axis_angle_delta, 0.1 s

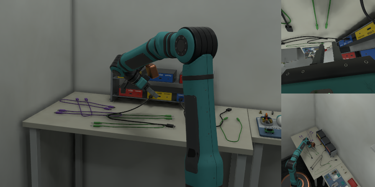R 613 285 118, 37 -67 -64, 88 48 0, 24. Camera -1082 0 565, 95 20 -25, 21 -98 4

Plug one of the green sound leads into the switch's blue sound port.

position: 1.9 -3.2 -3.2; rotation: -0.03 0.03 -1.00 2.0
